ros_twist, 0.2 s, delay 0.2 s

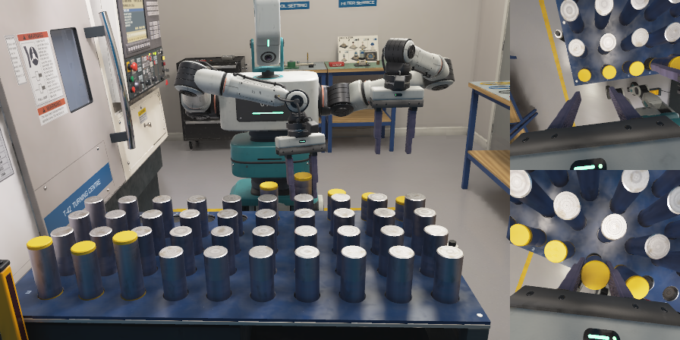R 420 107 74, 16 5 -99, 26 -97 -1, 50. L 387 349 192, 0 0 -100, 0 -100 0, 70. Camera 1624 85 579, -94 -9 -34, -8 100 -4

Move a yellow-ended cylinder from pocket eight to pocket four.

right_twist: {linear: {x: 0.000, y: -0.001, z: -0.074}, angular: {x: 0.00, y: 0.00, z: 0.00}}
right_gripper: {position: 0.036}
left_twist: {linear: {x: 0.000, y: 0.000, z: 0.000}, angular: {x: 0.00, y: 0.00, z: 0.00}}
left_gripper: {position: 0.070}
